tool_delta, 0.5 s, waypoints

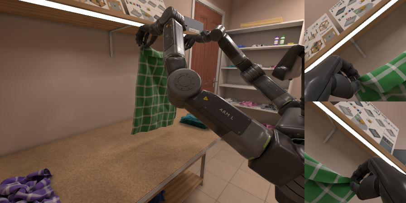R 193 -91 1016, -49 74 45, -55 -67 50, 0, tips 16 43 122, 20 58 125, 5 58 125, -13 53 122, -28 55 110. L -37 -90 808, -41 74 53, 45 67 -59, 0, tips 16 -43 122, 21 -58 125, 5 -58 124, -12 -55 122, -28 -56 109. Base. Camera 468, 0 24 97, 100 0 0

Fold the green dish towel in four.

R502501502500500500500t500510496i500492497m500496498 L498500502500500500501t500491497i500507498m500501500r500500500l500500500 B500500500
